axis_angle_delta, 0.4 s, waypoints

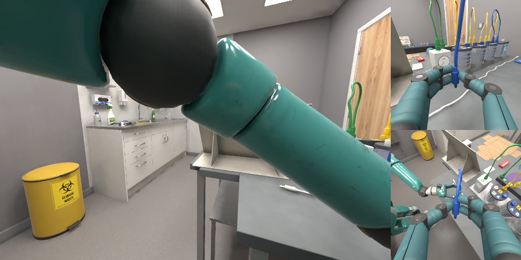R 433 -434 391, 44 54 -71, 77 -64 0, 6, tips 0 -12 144, 12 11 146, -12 12 146. L 557 -312 118, 77 -64 -4, -64 -76 -9, 7, tips 0 12 144, 12 -12 146, -12 -13 146. Base. Camera 198 22 241, 96 24 -14, 24 -97 0

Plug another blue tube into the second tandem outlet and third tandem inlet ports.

right position: -0.1 0.0 0.1; rotation: 0.75 -0.59 0.30 0.1; gripper: 0.0; thumb: 0.0 2.5 -1.4; index: 0.0 -2.0 -1.0; middle: 0.0 -2.2 -1.0
left position: -0.1 0.0 0.0; gripper: 0.0; thumb: 0.0 -2.6 -1.5; index: 0.0 2.1 -1.0; middle: 0.0 2.1 -1.0
base: 2.7 -7.1 -3.5
